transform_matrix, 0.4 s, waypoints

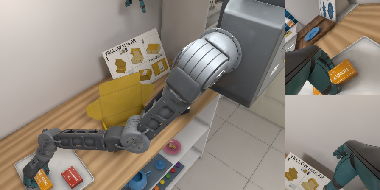R 624 -93 1345, 0 0 -100, 100 0 0, 96, tips 15 -12 123, 21 106 124, 4 106 125, -13 107 122. L 467 662 883, 0 -1 -100, -11 -99 1, 42, tips 15 -15 125, 21 -71 125, 4 -72 125, -13 -70 122. Base. Camera -186 700 1794, 51 -53 -68, -72 -69 -1
right matrix: -0.002 1.000 -0.001 0.624 1.000 0.002 0.000 -0.093 0.000 -0.001 -1.000 1.345; gripper: 0.096; thumb: 0.015 -0.012 0.123; index: 0.021 0.106 0.124; middle: 0.004 0.106 0.125; ring: -0.013 0.107 0.122
left matrix: 0.994 -0.113 0.002 0.467 -0.113 -0.994 -0.005 0.662 0.003 0.005 -1.000 0.883; gripper: 0.042; thumb: 0.015 -0.015 0.125; index: 0.021 -0.071 0.125; middle: 0.004 -0.072 0.125; ring: -0.013 -0.070 0.122
base: 0.000 0.000 0.000

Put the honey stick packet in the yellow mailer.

left matrix: 0.994 -0.113 0.002 0.467 -0.113 -0.994 -0.005 0.662 0.003 0.005 -1.000 0.885; gripper: 0.026; thumb: 0.016 -0.030 0.123; index: 0.021 -0.063 0.124; middle: 0.004 -0.067 0.124; ring: -0.013 -0.068 0.121
